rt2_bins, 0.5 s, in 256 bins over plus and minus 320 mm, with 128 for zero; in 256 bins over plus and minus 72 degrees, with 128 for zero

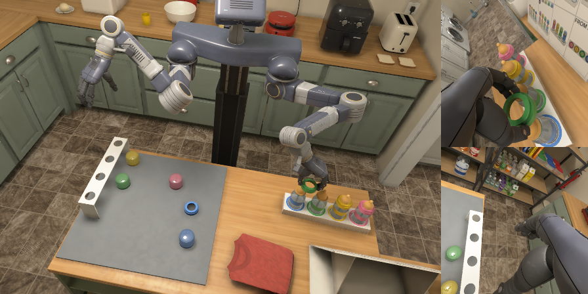R 400 -413 405, 0 0 -100, 91 -42 0, 96, tips 15 -12 123, 21 106 124, 4 106 125, -13 107 122, -28 104 102. L 453 371 193, 0 0 -100, -2 -100 0, 50, tips 15 -14 124, 24 -79 125, 6 -80 125, -10 -43 56, -22 -42 51. Base. Camera 1198 104 1113, -68 -7 -73, -17 98 7

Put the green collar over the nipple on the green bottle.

0 128 128 128 128 128 128 0 128 128 128 128 128 128 128 128 128 128 128 128 128 128 128 124 153 125 128 128 145 160 128 128 128 128 128 128 128 128 128 128 128 128 128 128 128 128 128 128
